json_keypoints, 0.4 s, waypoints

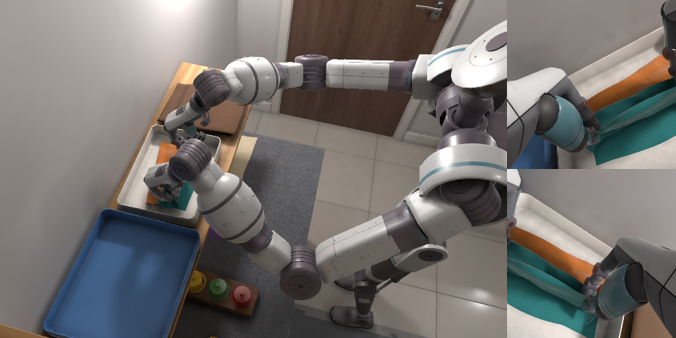R 793 82 399, -14 6 -99, 99 8 -13, 0, tips 22 49 153, 33 64 155, 6 61 154. L 779 261 397, -13 -8 -99, -99 -9 13, 0, tips 19 -48 153, 29 -63 155, 5 -62 154. Base. Camera 420 898 1522, 10 -57 -82, -97 -23 4
{"right": {"points": [809.8, 74.1, 517.5, 783.3, 81.0, 400.2, 803.0, 82.7, 397.6], "thumb": [21.8, 48.9, 153.4], "index": [33.3, 64.2, 154.7], "middle": [5.9, 60.6, 153.6]}, "left": {"points": [793.9, 271.0, 516.0, 769.0, 260.2, 398.7, 788.7, 261.9, 396.1], "thumb": [19.1, -47.6, 153.5], "index": [28.9, -63.3, 155.1], "middle": [5.2, -61.9, 154.2]}, "base": [0.0, 0.0, 0.000]}

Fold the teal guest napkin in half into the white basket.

{"right": {"points": [812.9, 71.9, 538.5, 800.1, 79.8, 419.0, 820.0, 81.1, 418.7], "thumb": [25.7, 80.2, 139.4], "index": [28.6, 44.8, 145.6], "middle": [6.8, 51.3, 148.5]}, "left": {"points": [799.7, 270.7, 540.3, 788.4, 260.9, 420.8, 808.3, 262.3, 420.5], "thumb": [25.3, -79.9, 139.7], "index": [28.7, -40.6, 145.1], "middle": [6.5, -52.4, 149.0]}, "base": [0.0, -0.1, 0.000]}
